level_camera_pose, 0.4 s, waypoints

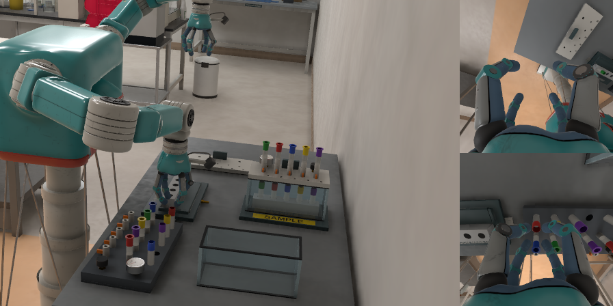R -92 627 1308, 0 100 0, -81 0 -59, 29, tips 0 -21 123, 21 0 123, 0 21 123, -21 0 123. L -78 387 1970, -1 100 0, 89 1 -46, 71, tips 0 42 123, 42 0 123, 0 -42 123, -42 0 123. Base. Camera 1555, 3 36 93, 100 -8 0
R477657577500600500419500441029t500500500i500500500m500500500r500500500 L480597743499600500589501454071t500500500i500500500m500500500r500500500 B500500500

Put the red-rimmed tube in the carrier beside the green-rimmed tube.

R477666577500600500418500442029 Lt500501500r499500500
